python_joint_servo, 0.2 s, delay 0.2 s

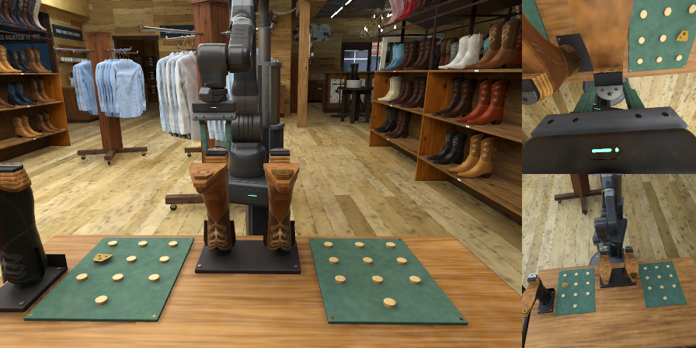R joints -17 15 102 0 64 1, 424 44 1017, 0 0 -100, 28 -96 0, 51. Torso joints 436. Base. Camera 1266 435 1209, -92 -29 -28, -30 95 -1
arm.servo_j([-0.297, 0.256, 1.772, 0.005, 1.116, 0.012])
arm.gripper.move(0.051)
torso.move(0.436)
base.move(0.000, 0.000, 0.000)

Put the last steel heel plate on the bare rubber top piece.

arm.servo_j([-0.297, 0.259, 1.772, 0.005, 1.113, 0.012])
arm.gripper.move(0.061)
